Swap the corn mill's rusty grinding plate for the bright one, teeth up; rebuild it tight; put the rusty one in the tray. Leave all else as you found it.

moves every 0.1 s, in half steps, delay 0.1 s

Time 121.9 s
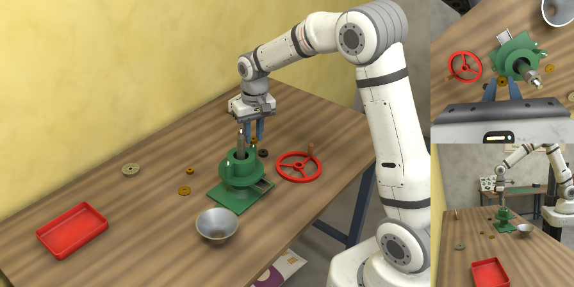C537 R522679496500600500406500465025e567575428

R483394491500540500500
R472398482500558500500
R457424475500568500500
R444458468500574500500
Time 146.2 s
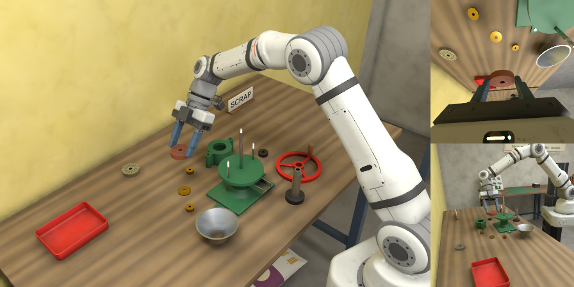C537 R465686483462582458574500433055e541599447

R410606495
R422608497
R445598500
R467584501
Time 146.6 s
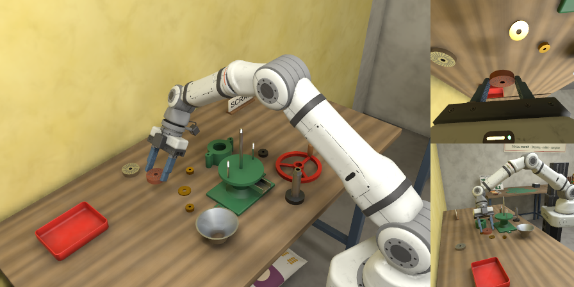C537 R447707482462582457574500433055e528617451

R487562501
R497542500
R500524500500500500500
R501514501
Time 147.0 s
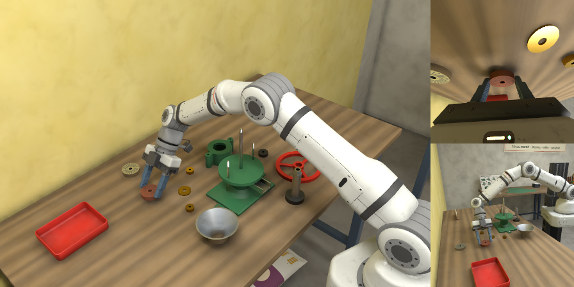C537 R444719482461582458574500433055e525624453

R501506501
hold
hold
R501502501
R500502500500500500513
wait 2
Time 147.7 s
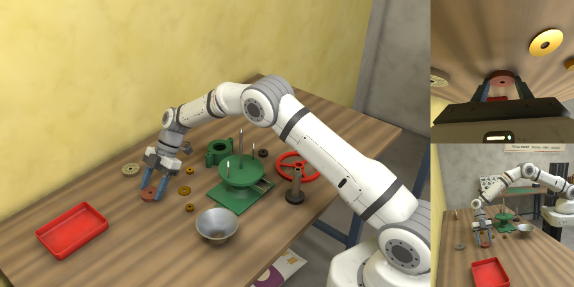C537 R444719482461582457574500433055e525624453

hold
hold
hold
R500496500
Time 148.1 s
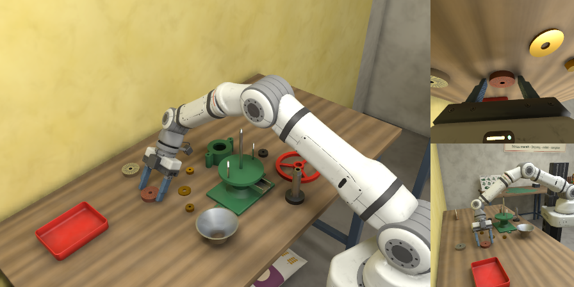C537 R444720482461582457574500433068e525624453

R500482500
R501466501
R497456508501504499500
R488454520501510499504
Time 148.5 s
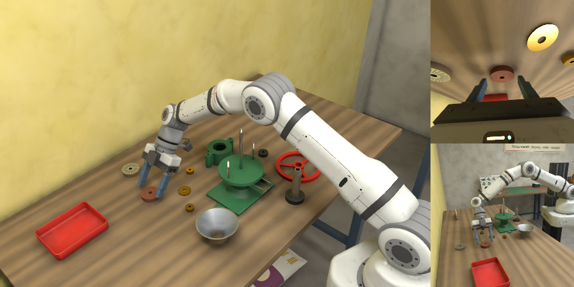C537 R444714483461582458573500432068e526621452

R471456542500530500500
R456464564500552500508
R445472584500574500500
R440478594500584500500
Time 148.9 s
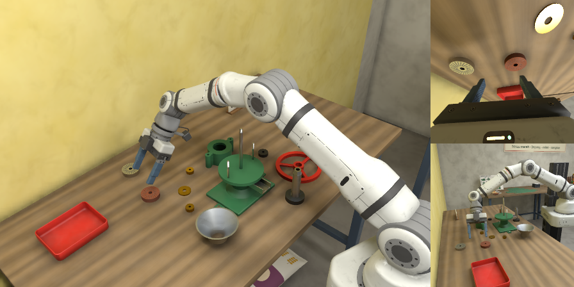C537 R436706494450582473548500412076e527621452

R445488589500576500500
R453498575501560501500
R468510553503536500500
R481516532503518500500
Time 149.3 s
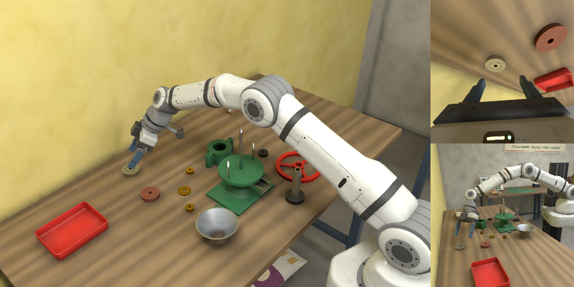C537 R427705510443582496507500400076e524626453

R490512515
hold
R500500500500500500500
hold
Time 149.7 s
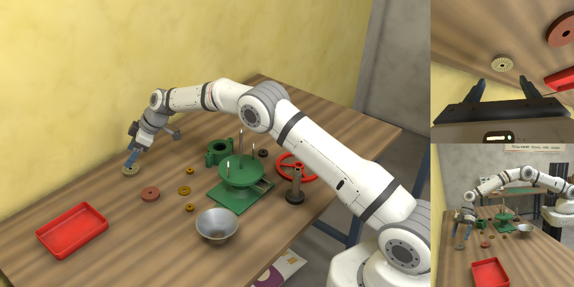C537 R425707511443582498505500400076e524628454

R500504500
R499514499
R496530496
R494546497
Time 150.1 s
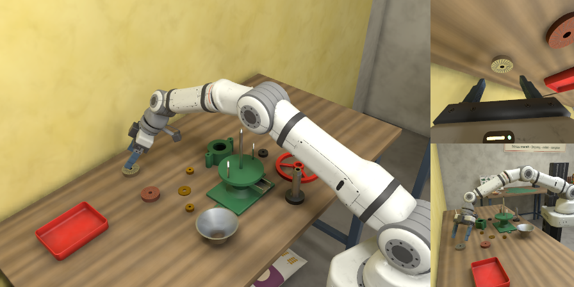C537 R425710511443582497505500400076e523630454

R496550499
R500544500
R501532499
R500518500
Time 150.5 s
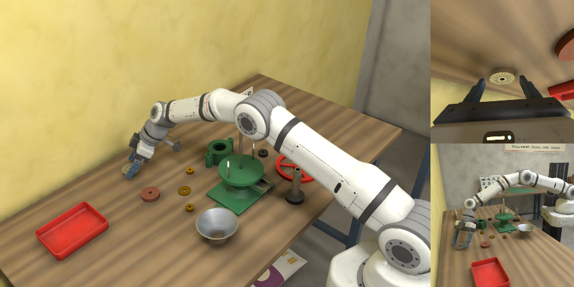C537 R425719511443582497505500400076e522635455

R500506500
hold
R500498500500500500460
R500500500500500500460
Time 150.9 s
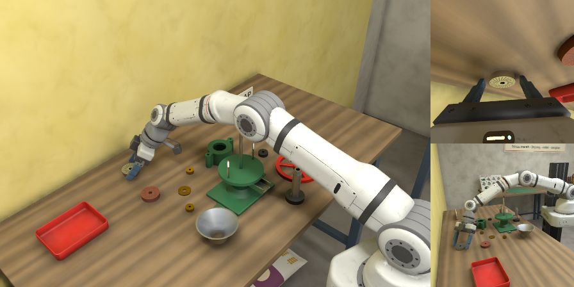C537 R425719511443582498505500400076e521635455

R500500500500500500460
R500500500500500500460
R500498500500500500460
R500500500500500500490
